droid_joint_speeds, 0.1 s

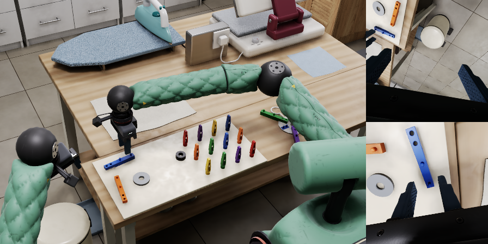R joints 103 -3 -97 79 -76 85 -16, 726 310 76, 0 -1 -100, 99 11 0, 36. L joints 128 99 -84 125 -71 104 -132, 454 568 294, 37 -17 -91, -23 94 -26, 110. Torso joints 453. Base. Camera -441 630 1214, 69 -32 -65, -40 -92 3

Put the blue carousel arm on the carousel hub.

[-0.04, -0.03, 0.00, -0.03, -0.02, -0.02, -0.14, 0.67, 0.00, 0.00, 0.00, 0.00, 0.00, 0.00, 0.00, 0.00, 0.001, 0.000, 0.000, 0.00]
